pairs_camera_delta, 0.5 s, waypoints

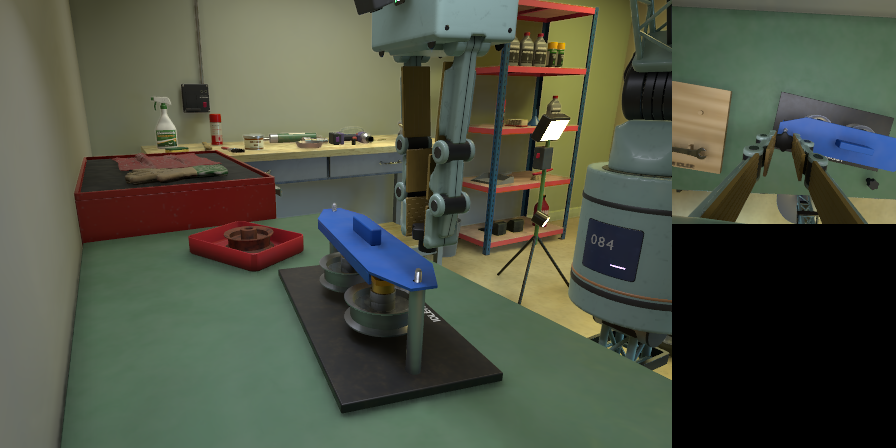R 96 -7 461, 1 96 28, -37 -26 89, 31. Camera 314, 0 -96 -28

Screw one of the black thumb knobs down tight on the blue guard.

position x=-8 y=+13 z=+2 rotation rx=-0.2 ry=-7.6 rz=-1.6 grip=-31
